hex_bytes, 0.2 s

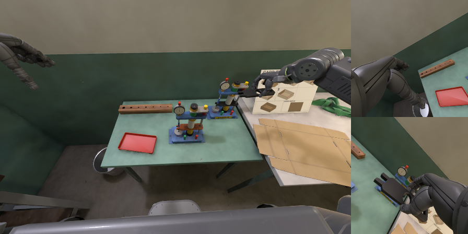R 369 329 424, -1 100 5, -13 -5 99, 35, tips 13 15 105, 19 63 105, 5 63 105, -8 36 47, -19 35 43. L -343 158 278, 18 98 13, 21 9 -97, 81, tips 13 10 103, 18 -89 104, 3 -90 105, -11 -90 102, -24 -88 86. Base. Head -3 50. Camera 688, 0 77 64, 100 0 0

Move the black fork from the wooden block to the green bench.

8088017FE800800800BDD800800800800800800800800800800800800800800800748756A327A38FA8EE000800800800800800800800800800800800800800800800800800800800800
